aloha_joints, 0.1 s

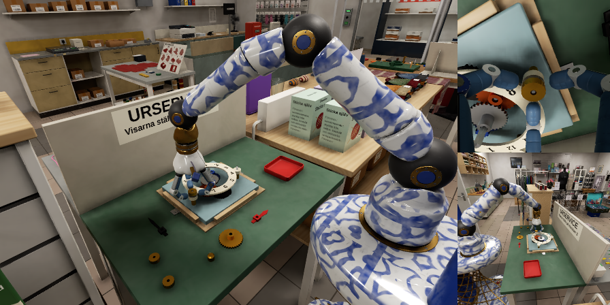R joints -22 43 8 86 -6 52 -4, 532 243 65, -1 1 -100, 82 58 0, 38, tips 0 -27 133, 24 14 133, -24 13 133. Torso joints 524. Base. Camera 11 580 549, 63 -60 -49, -70 -72 -2
[-0.381, 0.746, 0.133, 1.496, -0.099, 0.909, -0.077, 0.27, 0.000, -0.027, 0.133, 0.024, 0.014, 0.133, -0.024, 0.013, 0.133, 0.524, 0.000, 0.000, 0.000]

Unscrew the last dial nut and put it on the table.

[-0.466, 0.740, 0.011, 1.501, -0.005, 0.898, 0.350, 0.27, 0.000, -0.027, 0.133, 0.024, 0.014, 0.133, -0.024, 0.014, 0.133, 0.524, 0.000, 0.000, 0.000]
